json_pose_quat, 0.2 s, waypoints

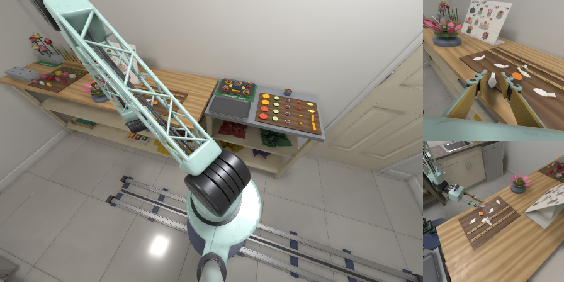R 723 -466 44, 57 -71 -42, -78 -63 2, 39. Base. Camera 3 141 745, 18 -55 -81, -95 -31 0
{"arm": {"position": [0.723, -0.466, 0.044], "rotation": [0.239, 0.763, -0.357, 0.484], "gripper": 0.039}, "base": [0.000, 0.000, 0.000]}

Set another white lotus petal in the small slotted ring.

{"arm": {"position": [0.724, -0.468, 0.034], "rotation": [0.240, 0.762, -0.356, 0.485]}, "base": [0.001, 0.000, 0.000]}
